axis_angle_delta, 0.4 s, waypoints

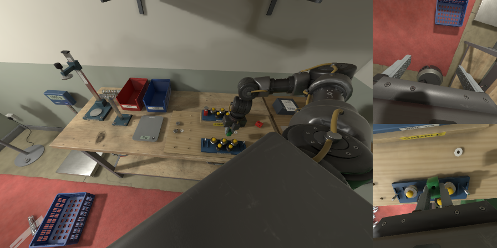R 315 -473 109, 0 0 -100, -50 -87 -1, 23. L 446 758 215, 2 1 -100, 79 -61 1, 110. Base. Head -32 52. Camera 90 -40 701, 54 -33 -78, -54 -84 -1

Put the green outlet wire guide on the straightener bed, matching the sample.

right position: -9.2 -4.2 0.4; rotation: 0.02 0.01 -1.00 7.8; gripper: 1.2
left position: -0.1 0.0 0.1; rotation: 0.78 -0.55 -0.30 0.1
